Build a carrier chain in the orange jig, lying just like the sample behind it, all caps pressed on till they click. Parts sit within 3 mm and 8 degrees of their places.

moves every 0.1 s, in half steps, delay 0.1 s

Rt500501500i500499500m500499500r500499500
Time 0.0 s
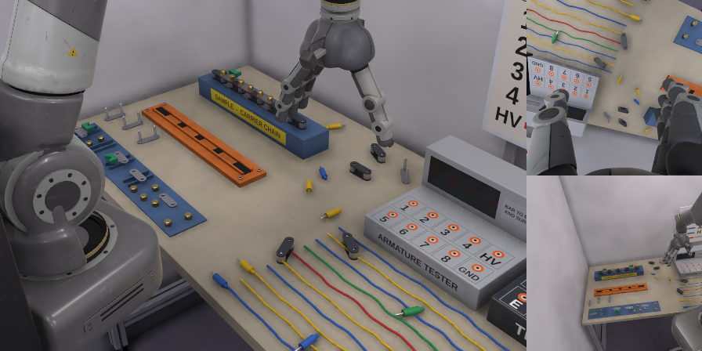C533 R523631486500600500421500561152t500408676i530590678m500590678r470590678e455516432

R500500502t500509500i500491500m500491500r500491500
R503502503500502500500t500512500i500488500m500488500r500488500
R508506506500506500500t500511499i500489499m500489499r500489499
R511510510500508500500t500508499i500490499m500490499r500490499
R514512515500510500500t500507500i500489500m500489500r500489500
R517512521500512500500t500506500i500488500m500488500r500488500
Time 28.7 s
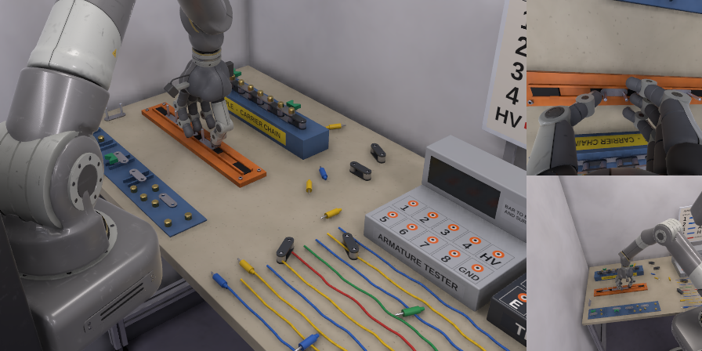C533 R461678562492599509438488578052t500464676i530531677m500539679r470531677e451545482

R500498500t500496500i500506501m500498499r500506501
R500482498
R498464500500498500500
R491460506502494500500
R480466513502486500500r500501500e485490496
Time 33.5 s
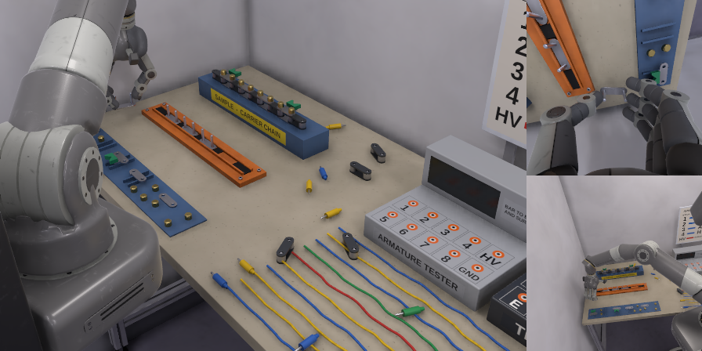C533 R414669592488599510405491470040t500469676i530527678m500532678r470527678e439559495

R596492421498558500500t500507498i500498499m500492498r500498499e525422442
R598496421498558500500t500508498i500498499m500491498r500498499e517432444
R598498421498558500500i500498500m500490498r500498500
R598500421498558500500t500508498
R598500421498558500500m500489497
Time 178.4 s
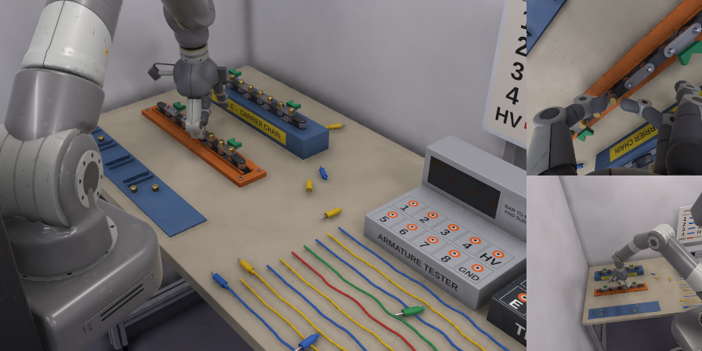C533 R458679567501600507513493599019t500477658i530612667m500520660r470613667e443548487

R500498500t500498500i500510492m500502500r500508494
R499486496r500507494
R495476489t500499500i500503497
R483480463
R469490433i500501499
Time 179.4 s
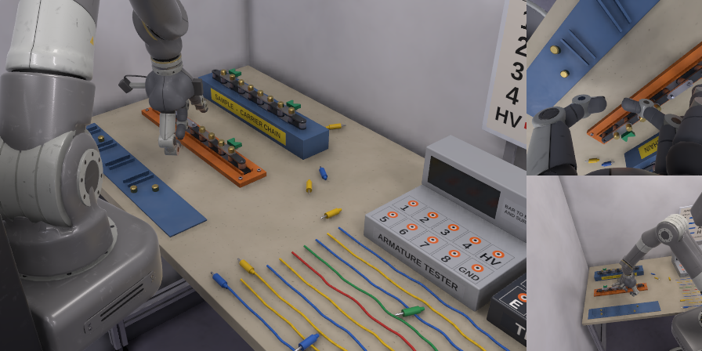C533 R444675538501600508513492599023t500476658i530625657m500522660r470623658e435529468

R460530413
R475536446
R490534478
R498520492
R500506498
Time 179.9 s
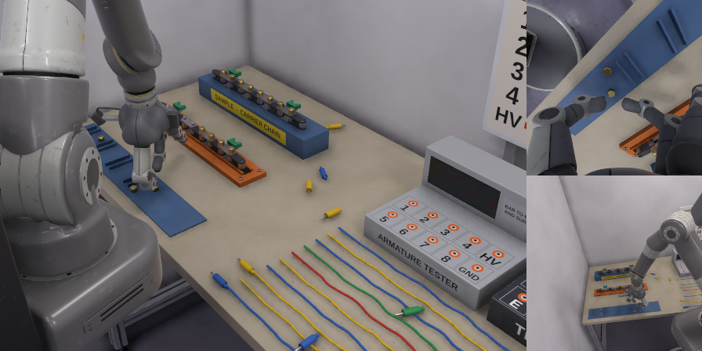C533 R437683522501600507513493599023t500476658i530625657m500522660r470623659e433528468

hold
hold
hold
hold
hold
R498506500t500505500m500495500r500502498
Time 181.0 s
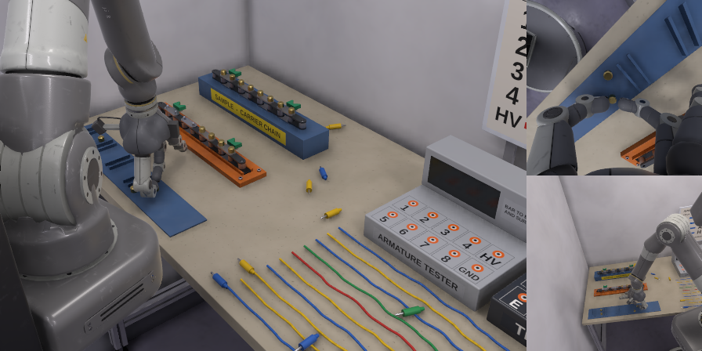C533 R437687522501600507513493599010t500481658i530625657m500515660r470622660e433531471

Rt500504500m500495500
Rt500504500m500495500
Rt500500499m500497498
Rt500503497i500495504m500493495r500499500
Rt500506496i500493506m500489493r500496503
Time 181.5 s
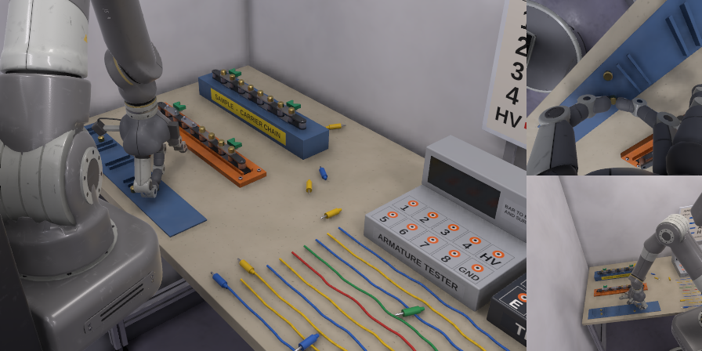C533 R437687522501600507513493599006t500482658i530624658m500512660r470621660e433531471

Ri500492506m500489493r500493506
Rt500508496i500492506m500488494r500494504
Ri500492506r500495503
Ri500492505r500496503
Ri500492505m500488493r500492505
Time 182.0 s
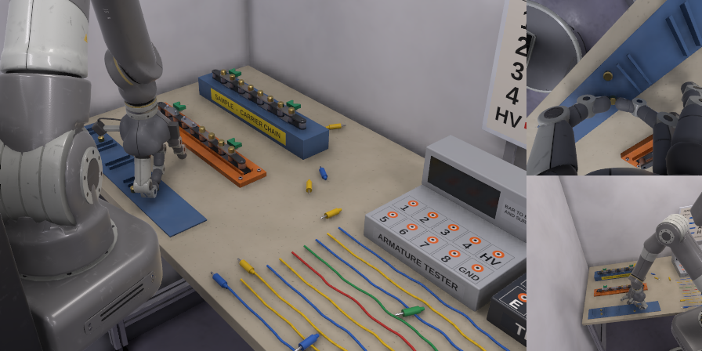C533 R437687522501600507513493599006t500482658i530611667m500512661r470610668e433531471

R502498500i500492505r500493504
R503480503i500492505r500497502
R503458512500502500500i500492505r500497501
R508444535i500492504r500497502
R517442564500504500500
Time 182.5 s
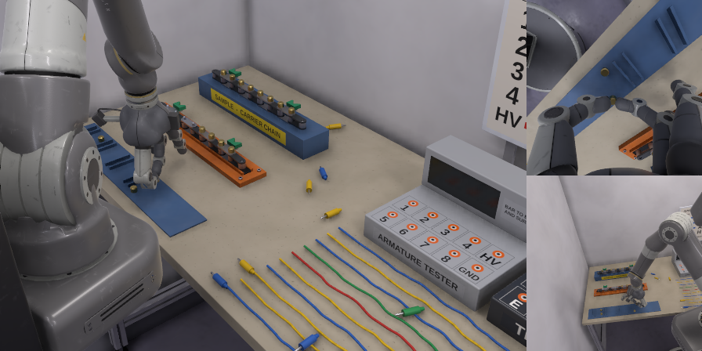C533 R438679526501600507514493599006t500482658i530599675m500512661r470602673e433528467

R529454594500508500500r500497501
R534470615500508500500i500498501r500499500
R536488623498508500500
R539498626500510500500r500497501e506560568
R537502621502510500500
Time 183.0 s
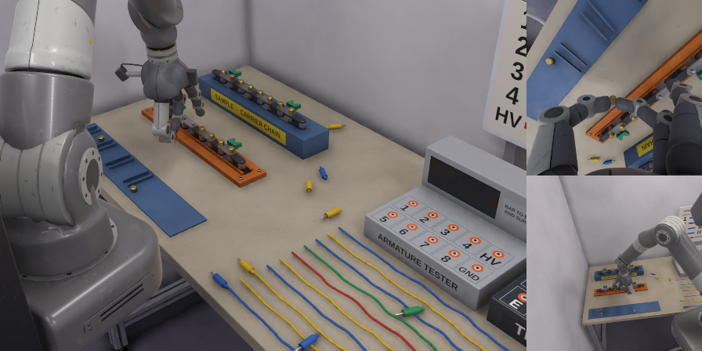C533 R447672556501600506522494597006t500482658i530595676m500512661r470600674e435538479

R530502608502506500500
R523510577502504500500r500497501
R515516546504504499500
R507512519
R501504504502500500500
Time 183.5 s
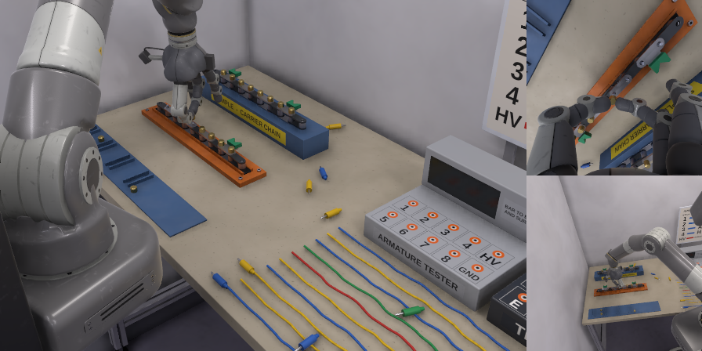C533 R452675575502600506526494596006t500482658i530595676m500512661r470595676e437550489

hold
hold
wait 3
R500504500t500512492i500502499m500481488r500503499
R500508500t500517489m500474482
R500510500t500518489i500501499m500473481r500501500
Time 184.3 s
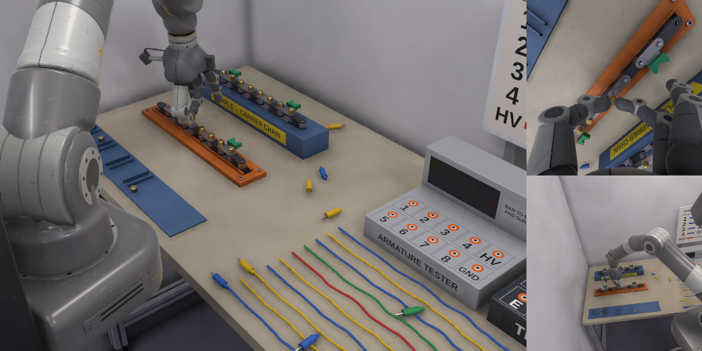C533 R452675575502600507526493596006t500482658i530596676m500512661r470596676e437551490

R500512500t500519488m500472481r500499501
R500512500i500499500r500498501
R500514500i500499501
R500516500
R500518500
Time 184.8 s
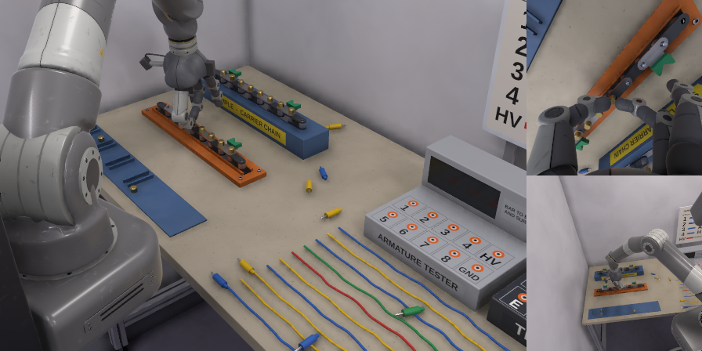C533 R452678575502600507526493596006t500483659i530596676m500511661r470595676e437552491

R500526498
R500530498
hold
R500530500
hold
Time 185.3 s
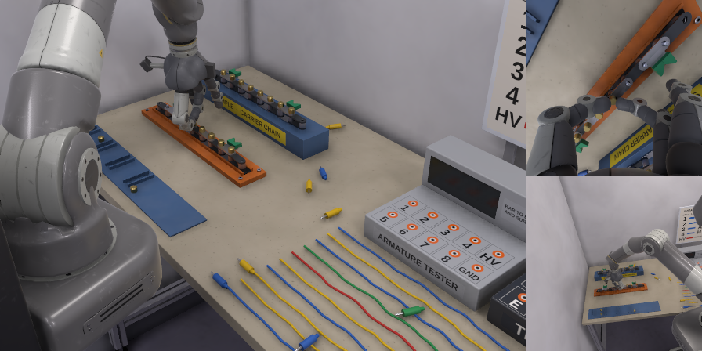C533 R452679575502600507526492596006t500483658i530595676m500512661r470595676e437553491

hold
R498514499t500510495m500484491
R498502499t500501500m500499500
R500500500t500498500m500501500
Rt500497500m500503500
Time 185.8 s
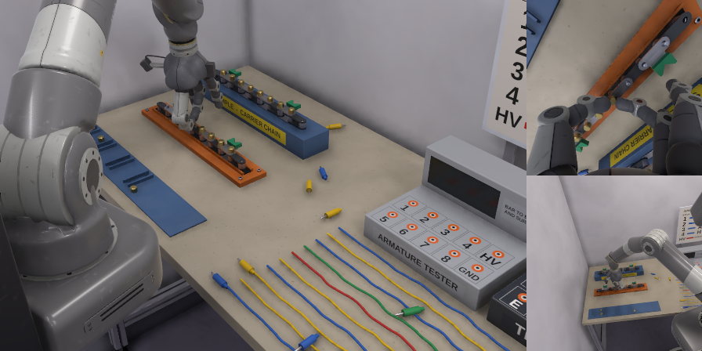C533 R452679575502600507526493596007t500482658i530595676m500512661r470595676e437552491

Rt500495500m500505500
Rt500494500i500508496m500508500r500508496
Rt500497500i500517491r500517491
Ri500522486r500522486
Ri500519487r500518487
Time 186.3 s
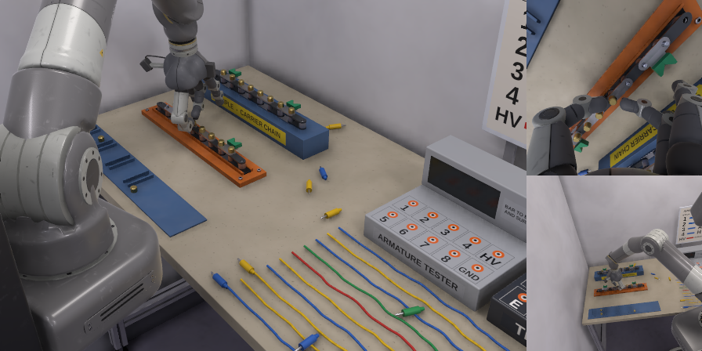C533 R452679575502600507526493596020t500477658i530610668m500520661r470611668e437552491

Ri500512491r500511491
R500498498t500499500i500507494m500502499r500508494
R500486498i500503497r500505496
R496474493500502500500i500503497m500501500
R484476469500508500500
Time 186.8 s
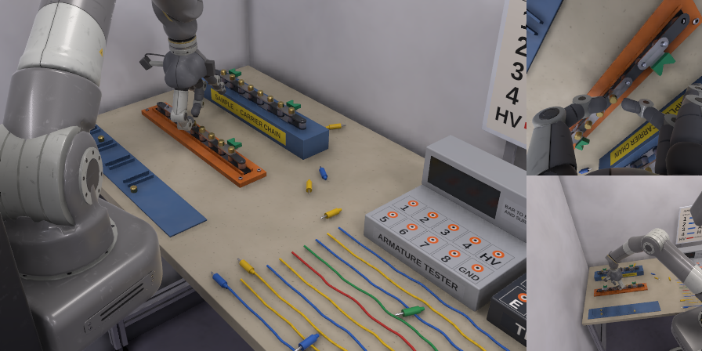C533 R451676574502600507527493596022t500476658i530621661m500522660r470624658e437550489

R471488441500512500500
R458496413500516500500i500505496
R450498397500522500500
R449498391500524500500i500502498
R447500391498522500500
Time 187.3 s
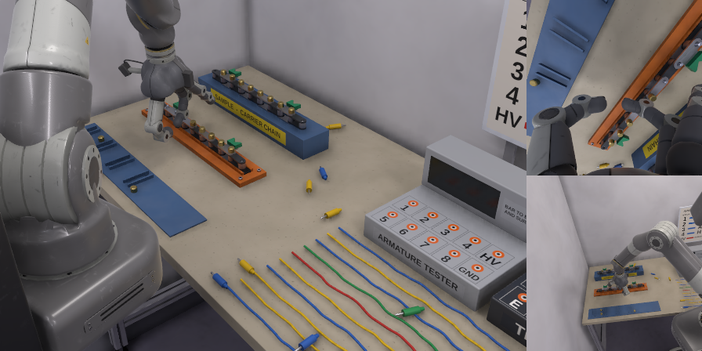C533 R440674551503600507543492590023t500476658i530625657m500522660r470624657e429535476

R447502391498522500500
R450506395498522500500
R455518406498520500500
R465532424498516499500
R477538454498510500500
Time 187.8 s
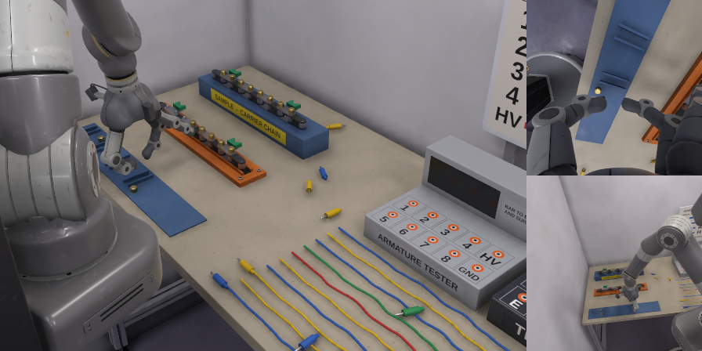C533 R428677526504600507558492581023t500476658i530625657m500522660r470624657e422527466

R489534480498504500500
R499520494
hold
R500500500
hold
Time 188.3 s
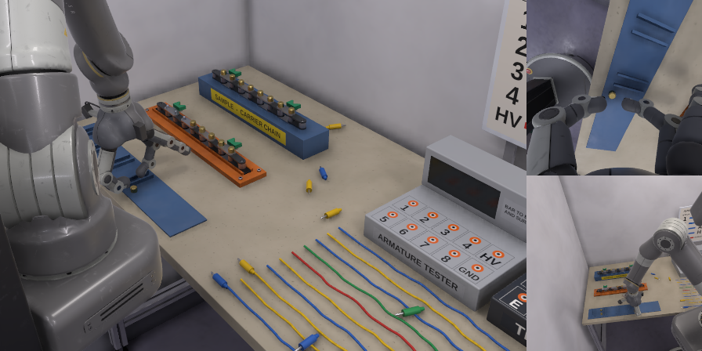C533 R426683521504600506561493579023t500476658i530625657m500522660r470624657e419529468

hold
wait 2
R500506500t500505500m500495500
R498514500
R499516502m500495500
R500514502t500503500m500495500
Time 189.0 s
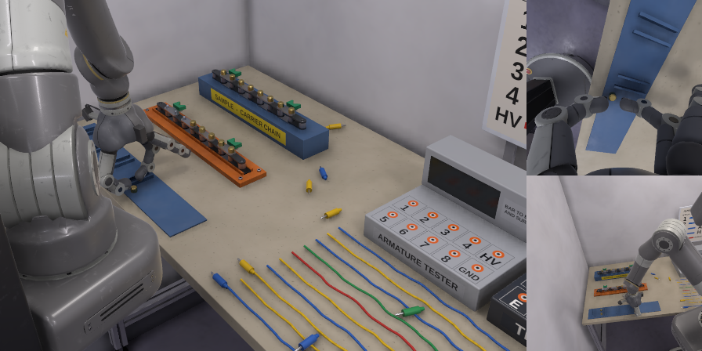C533 R426685522504600506561493579014t500480658i530625657m500517660r470624657e419530470

R500512500t500503500m500495500
R500508498t500503500m500495500
Rt500498500m500495500
Rm500495500
Rt500501499m500498498
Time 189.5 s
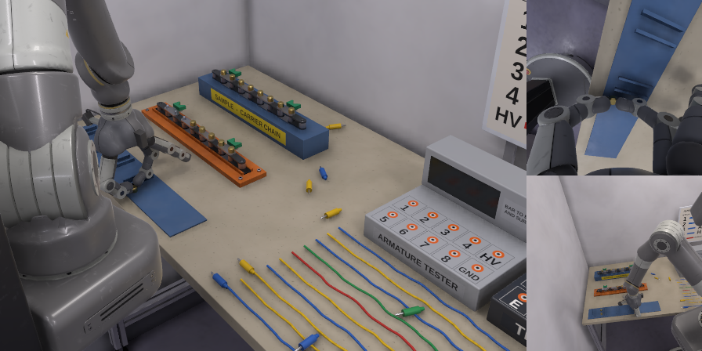C533 R426687521504600506561493579007t500481658i530625657m500511661r470624657e419531471

Rt500505498i500495504m500495496r500495504
Rt500508496i500493506m500491494r500493506
Rt500508496i500493506m500490494r500492506
Rt500509496i500492506m500489494r500492506
Ri500492506r500492506
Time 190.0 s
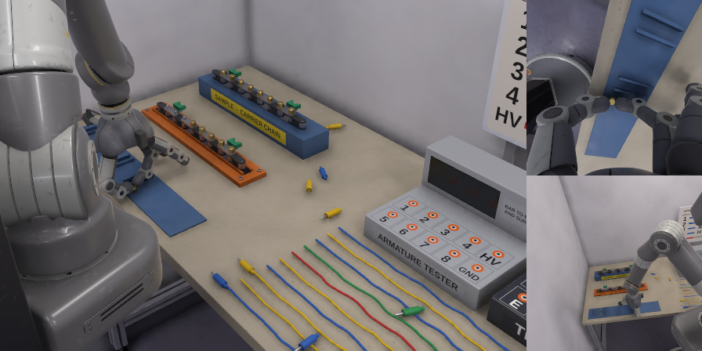C533 R426687521504600506561493579006t500481658i530617664m500511660r470616664e419531471

Ri500492506r500492505
Ri500492505r500492505
R500498502i500492505r500492505
R501482506i500493504r500492505
R505462511i500493504r500492505
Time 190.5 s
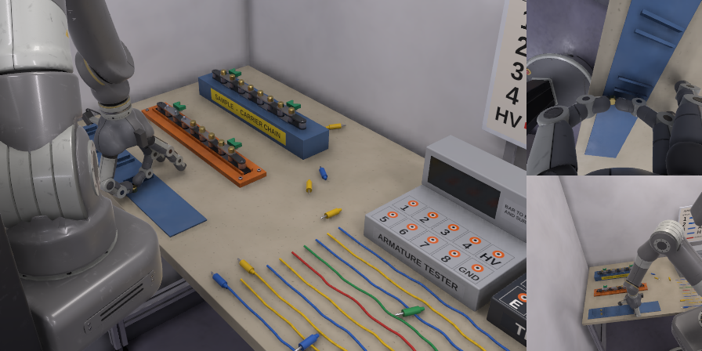C533 R426686522504600506561493579006t500482659i530605672m500511660r470603672e419530470

R512446534500496500500
R521440561500492500500i500495502r500496502
R529452588498488500500
R534468605498486500500i500497501
R538484614500486500500i500497501r500499500
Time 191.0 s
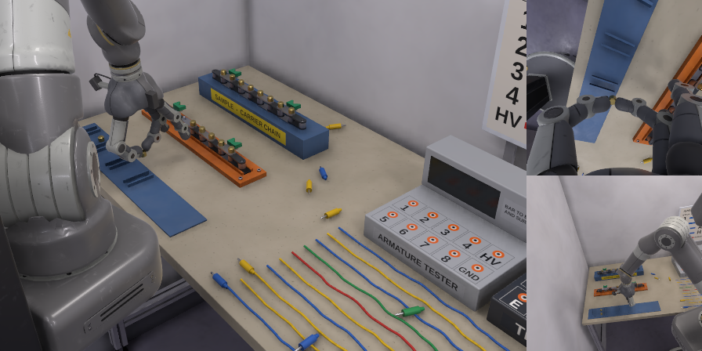C533 R432672541504600505554494584006t500482659i530597675m500511660r470597676e423530471

R541492618502486500500
R540498616502486500500r500498500
R538500616502486500500
R536504608502486500500
R531506595502488500500
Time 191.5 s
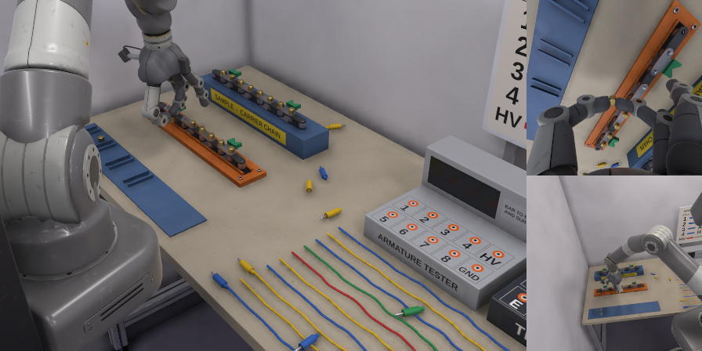C533 R443672572503600505542494590006t500482659i530595676m500511660r470594676e430547487

R522512567502492500500
R511518536
R506512515502498500500
R501504504
hold
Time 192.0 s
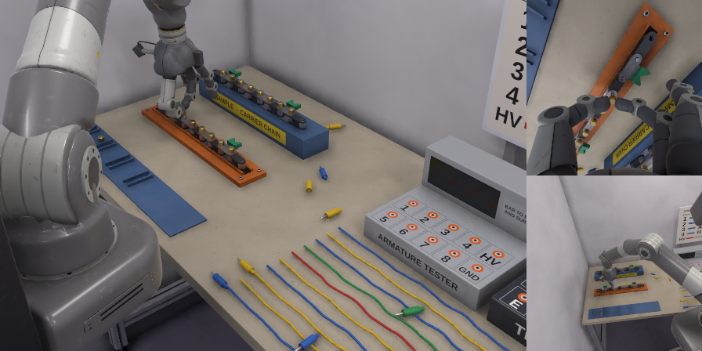C533 R446675582503600506538494592006t500482659i530595676m500511660r470595676e433556494

hold
hold
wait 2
R500502500t500513492i500502499m500482489r500503499
R500506502t500518488m500475482
R500510502i500501500m500474482r500501500
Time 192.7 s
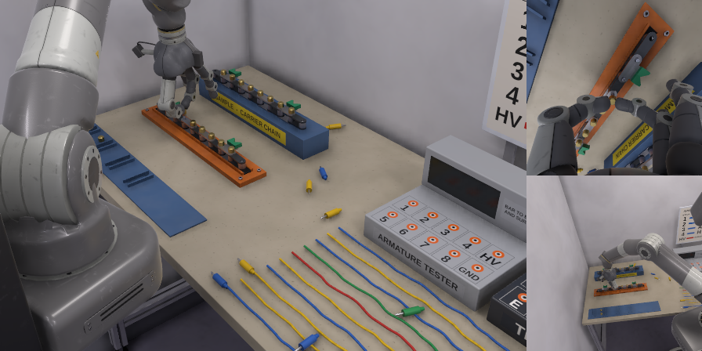C533 R446675582503600506538493592006t500482659i530596675m500511660r470597675e433556494

R500514500t500519488i500499501m500473482r500499501
R500514498t500519487r500498501
R501514498
R500516500
R500518500
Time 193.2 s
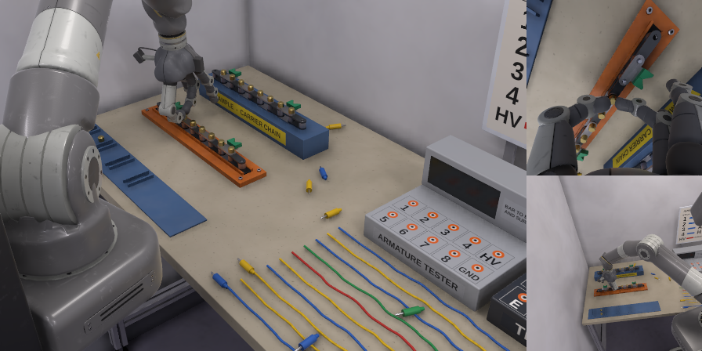C533 R446678582503600506538493592006t500482659i530595676m500511661r470595676e433558495

R500526500
R500530500
R500530500t500519488i500499500m500472480
hold
hold
R500514500t500514493m500478487
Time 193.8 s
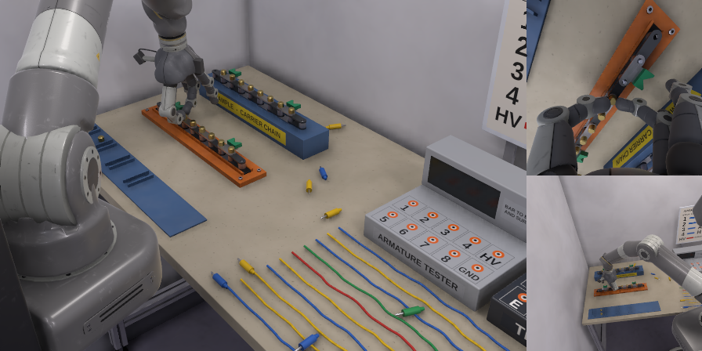C533 R446679582503600507538493592007t500482657i530594676m500512660r470595676e433558495

R500502500t500505498m500491496
R500500500t500499500m500501500
Rt500498500m500502500
Rt500496499m500504500
Rt500495499m500505500
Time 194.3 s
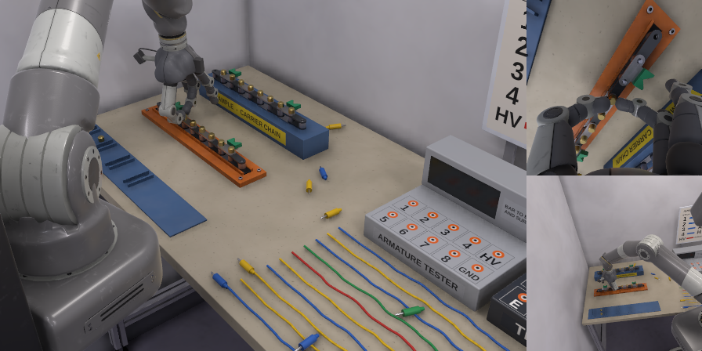C533 R446679582503600506538493592007t500482658i530594676m500512660r470595676e433558495

Rt500496500i500514493m500507500r500514492
Rt500498501i500520489r500520489
Ri500520488r500520488
Ri500516489r500516489
R500496498t500499500i500512491m500502500r500510492
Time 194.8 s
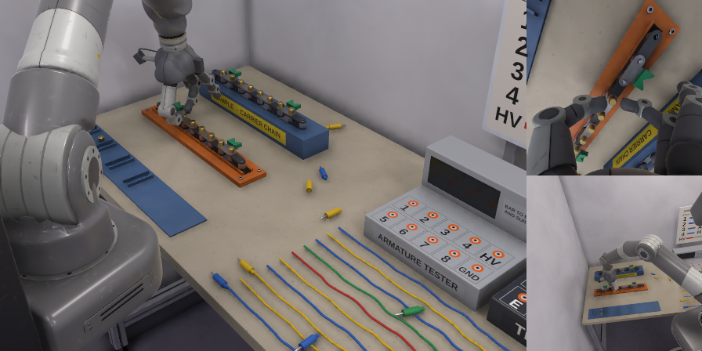C533 R446679582503600506538493592020t500477658i530614665m500520660r470615665e433558495

R496484499500502500500r500507494
R487474497500508500500i500504497
R454478487502526500500r500504496
R418490477502546500500i500501499
R388496470502560500500
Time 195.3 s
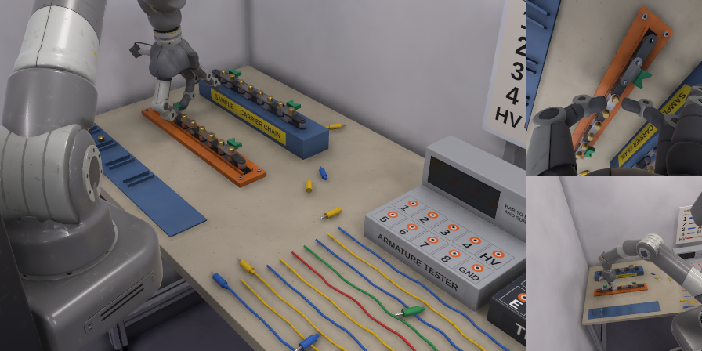C533 R439675580504600507551493586022t500476658i530623658m500522660r470622660e425553492

R375500468501570498500i500502498r500504496
R370500465501572498500r500503497e388496478
R370504465501572498500
R381516467500568498500
R399528473500558498500
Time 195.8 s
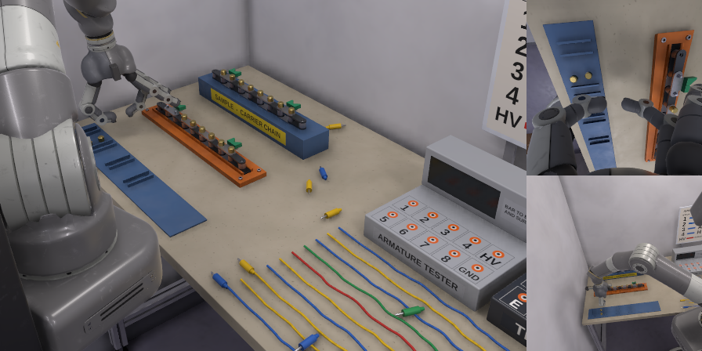C533 R405675571509600504593490536022t500476658i530623659m500522660r470621660e397553486

R434538483500536498500i500503497r500503497
R469536493500516500500
R493522498
Rr500503497
hold
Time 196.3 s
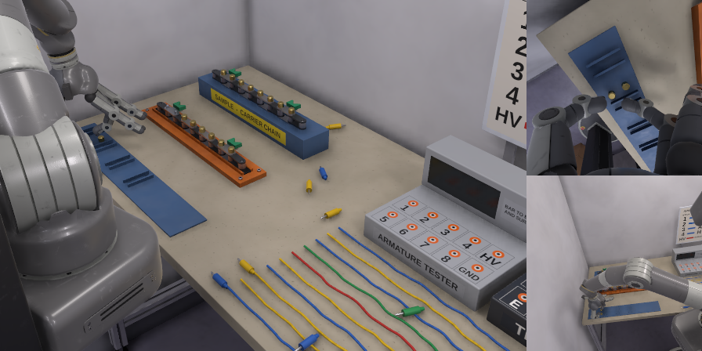C533 R393683568510599501599489513022t500476658i530622659m500522660r470620661e390558486

R502500500500500500500r500503497
Rr500503497
Rr500506494
hold
hold
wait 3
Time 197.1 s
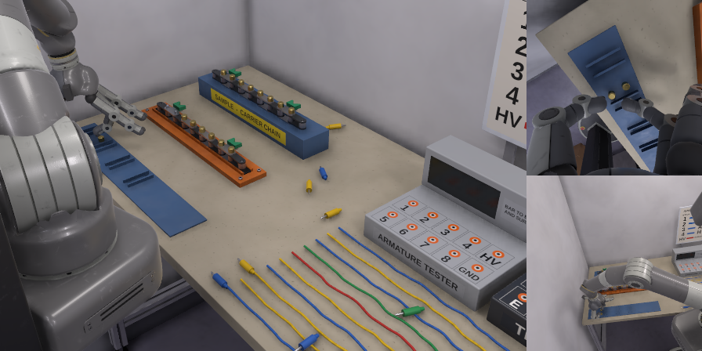C533 R393683568510599501599490513022t500476658i530622659m500522660r470619662e390558486

R500506500t500505500i500502498m500495499
R500512500
R500516500m500495500
R500516500t500504500m500495500
R500512500m500495500
R500508500t500503500m500495500
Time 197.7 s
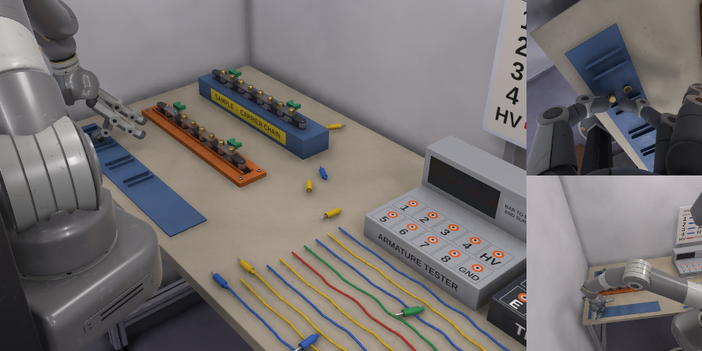C533 R393687568510599501599490513011t500481658i530621660m500515660r470619662e390560487

Rt500504500m500495500
R500500500t500504500m500495500
Rt500501498m500496497r500505496
Rt500504496i500499501m500492494r500502499
Rt500506495i500495504m500488492r500497503
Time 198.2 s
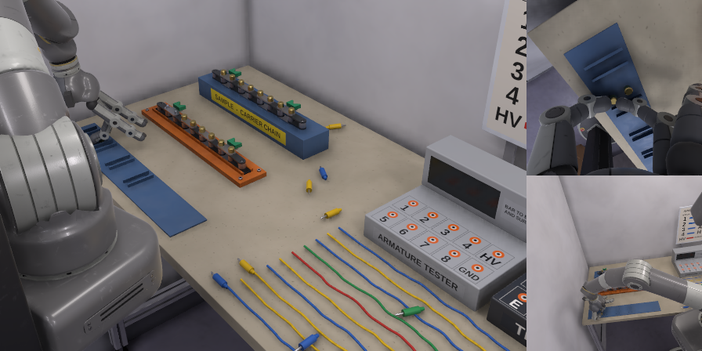C533 R393687568510599501599490513006t500483659i530621660m500512661r470619662e390560487

Ri500492506m500489494r500492506
Rt500508496i500491506m500488494r500492506
Ri500492506r500493505
Ri500492505
Ri500492505m500488493r500499500
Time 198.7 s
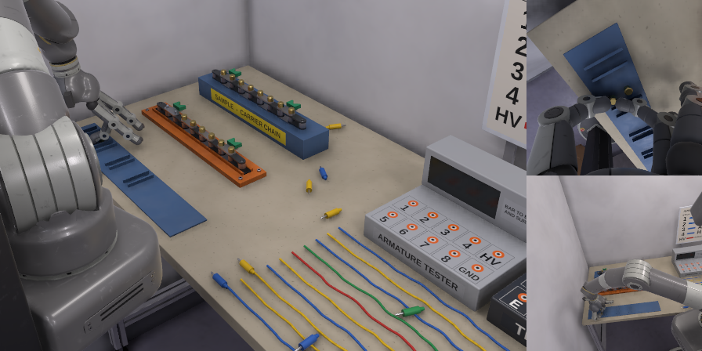C533 R393687568510599501599490513006t500483658i530611668m500512660r470608671e390560487

R500496500i500495503r500501499
R504478501i500495503
R512458505500502500500
R532444515500508500500
R558442525500514500500
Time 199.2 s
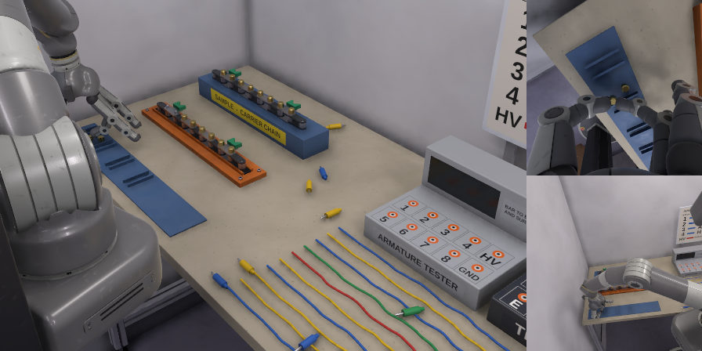C533 R395681569510599501599490511006t500483658i530602674m500512660r470603673e392556486

R585456535500520500500
R603472543498524500500
R613486551498526500500
R617496552500528500500
R613500549502526500500
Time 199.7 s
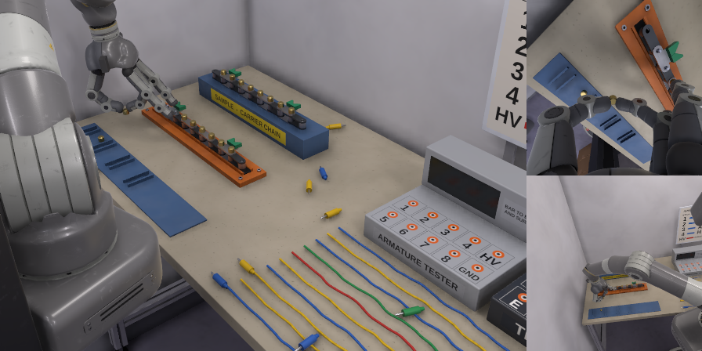C533 R417672579510599499599489493006t500483658i530601674m500512660r470603673e402559492

R601504543502524500500
R571512530500518500500
R540516519500510500500
R516510508
hold
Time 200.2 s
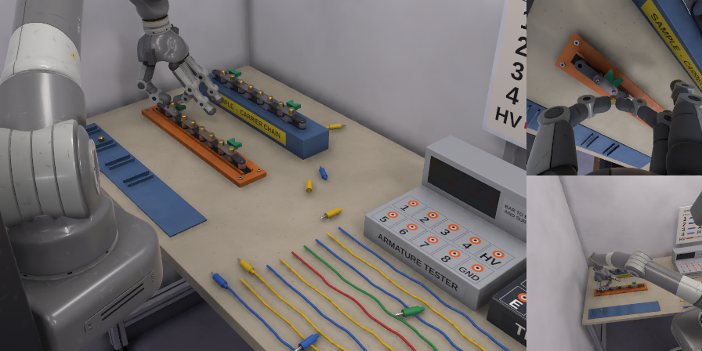C533 R441675589510599496596489474006t500483658i530601674m500512660r470603673e415571501

hold
hold
hold
hold
hold
R500504500t500512493i500501499m500481488r500507496
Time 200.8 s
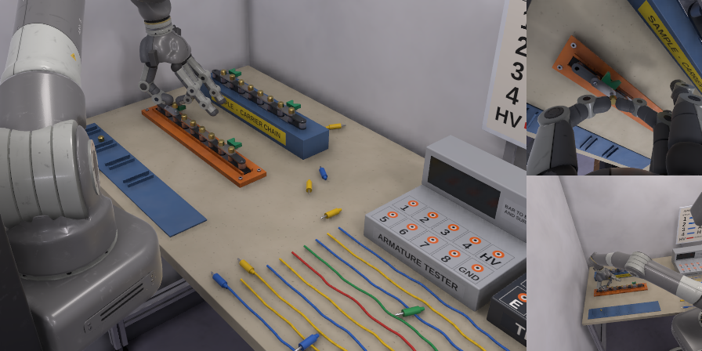C533 R441675589510599497596489474006t500483658i530601674m500512660r470603673e415571501

R498508500t500517489m500474481
R498512500i500499500m500473480r500505496
R500512500t500518489i500497501m500472480r500503498
R502512500i500496502
R500514500i500496502r500503498
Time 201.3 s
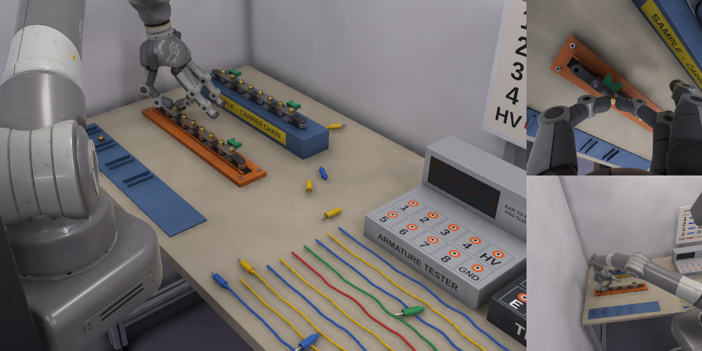C533 R441678589510599497596489474005t500483659i530599675m500511660r470605672e415573501

R500516498
R500518498
R500526500
R500532500
hold
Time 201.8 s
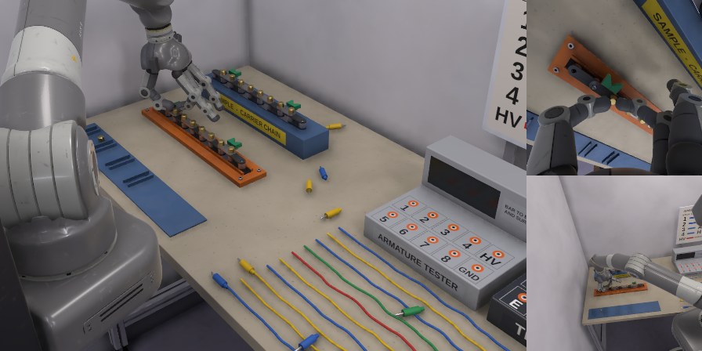C533 R441679589510599498596490474006t500483658i530596676m500512659r470605672e415574502

R500530498i500498500m500472482
hold
hold
R500522498
R500516498
R500506498
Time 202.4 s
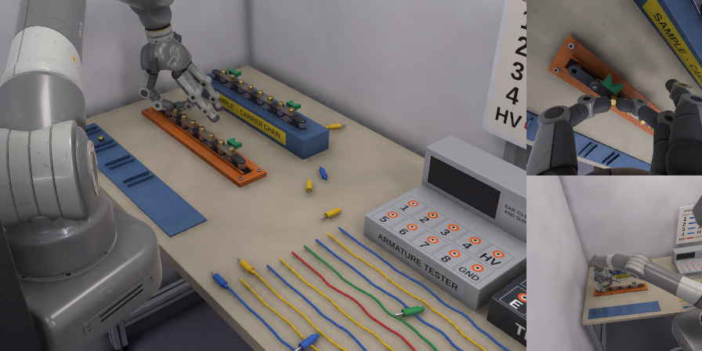C533 R441679589510599498596490474006t500483658i530594676m500512659r470605672e415573501

R500498498
R500490498500500500500
R500482498
R500480500
R500486502
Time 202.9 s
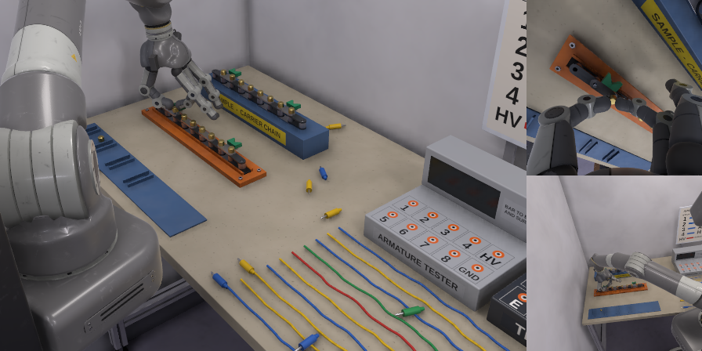C533 R441676589510599498596490474005t500483659i530594676m500511660r470605672e415571501

R500492500t500519487
hold
hold
hold
hold
hold
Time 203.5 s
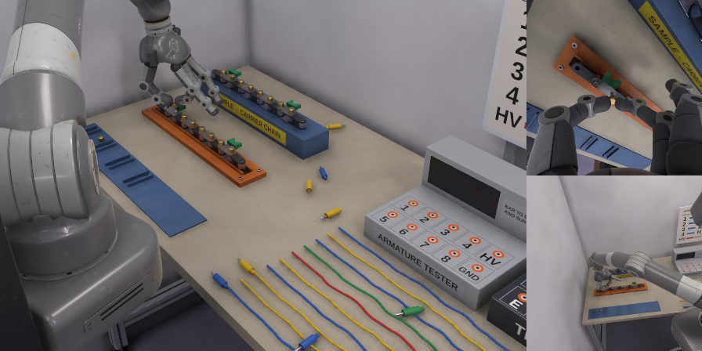C533 R440675589510599497596490474005t500483659i530594676m500511660r470605672e415571500

hold
R502500501502500510500
R504500501504500517500
R506504499503500514500
R502508500
R498512500
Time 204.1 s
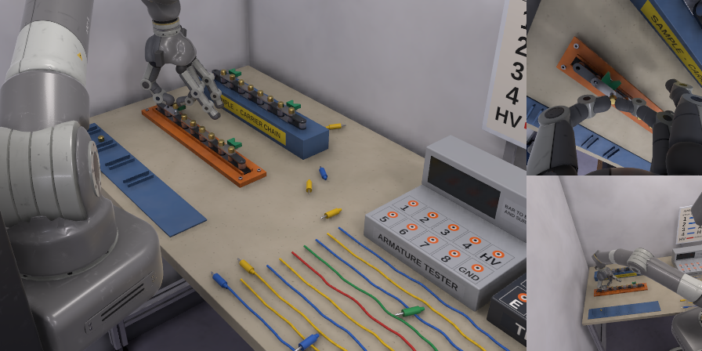C533 R441676589501600499597499474005t500483659i530594676m500511660r470605672e419569500

R500514500
R501514498
R502514500
R500516500
R500520500
